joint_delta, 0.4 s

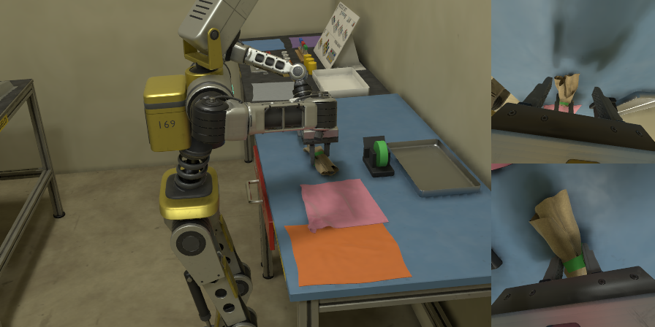R joints 83 -15 -104 67 89 -72 -7, 384 160 895, 0 7 -100, -100 1 0, 33. L joints 73 83 -91 106 114 -57 -82, 385 311 937, 12 -53 -84, 99 0 14, 77. Torso joints 461. Base. Camera 67 -1479 1713, 4 90 -44, 100 -7 -6

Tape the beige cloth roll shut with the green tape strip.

R501503499518496501516494 L500500500501500500500500
